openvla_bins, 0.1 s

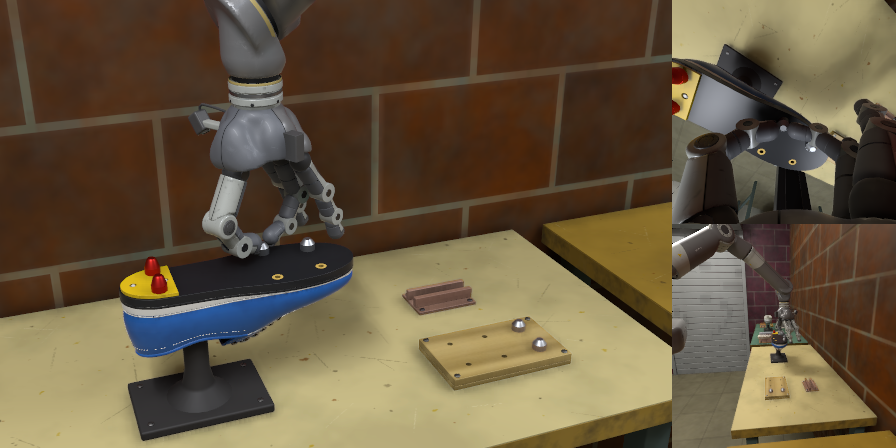R -87 25 1046, 1 91 41, 64 -32 70, 10, tips 0 -18 158, 30 99 174, 0 15 160, -30 99 175. Base. Camera 626, -1 -91 -41

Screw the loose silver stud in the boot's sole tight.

127 128 128 128 90 111 23 128 128 128 128 128 128 128 128 128 128 128 128 128 128 128
